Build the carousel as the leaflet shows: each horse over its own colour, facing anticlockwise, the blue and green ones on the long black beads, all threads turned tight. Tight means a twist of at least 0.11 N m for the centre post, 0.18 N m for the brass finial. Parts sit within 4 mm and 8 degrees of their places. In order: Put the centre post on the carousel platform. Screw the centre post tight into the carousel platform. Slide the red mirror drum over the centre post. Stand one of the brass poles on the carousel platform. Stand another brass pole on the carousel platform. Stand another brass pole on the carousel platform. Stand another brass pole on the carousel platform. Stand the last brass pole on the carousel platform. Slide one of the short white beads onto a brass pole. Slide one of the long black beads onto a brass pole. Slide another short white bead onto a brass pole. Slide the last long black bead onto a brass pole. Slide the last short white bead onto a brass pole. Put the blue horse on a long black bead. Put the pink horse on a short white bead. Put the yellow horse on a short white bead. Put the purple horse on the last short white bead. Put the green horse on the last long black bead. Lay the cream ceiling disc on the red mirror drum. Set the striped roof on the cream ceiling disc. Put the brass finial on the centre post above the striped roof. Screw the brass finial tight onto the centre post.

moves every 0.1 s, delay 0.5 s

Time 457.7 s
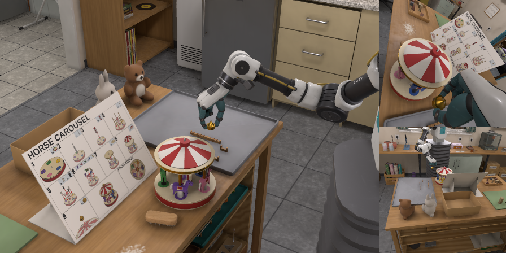C533 R514719596500600500410500456014t515526624i515565625m507545563r490544556l478542551e605691579

R478483469500481500500
R482487473500484500500
R488495481500488500500
R494500489500493500500
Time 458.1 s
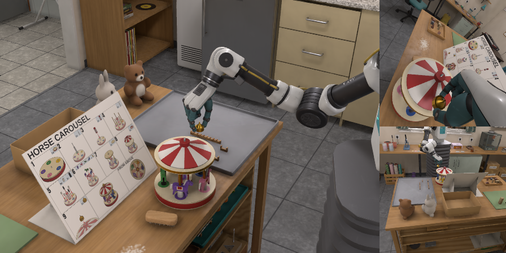C533 R505713584500600500423500436014t515526624i515565625m507545563r490544556l478542551e592690572

R498500495
hold
R501498499
hold
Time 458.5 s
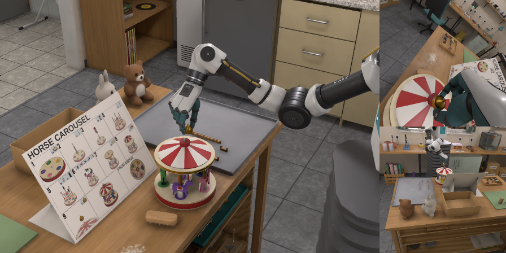C533 R497708573500600500441500419014t515526624i515565625m507545563r490544556l478542551e577685564

hold
hold
R500501497
R499503496500500501500
